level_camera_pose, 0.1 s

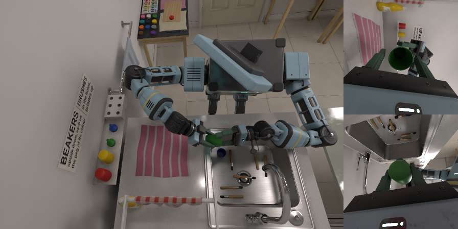R 89 863 291, 74 64 -19, 11 17 98, 50. L 118 859 289, -98 4 -17, -7 -98 17, 80. Base. Camera 1975, -10 89 45, 99 11 0
R522716323574564481511517598050 L530715322402504483493402517080 B500500500

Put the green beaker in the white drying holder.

R520716323574564481511517598047 L532715323402504483493402517080
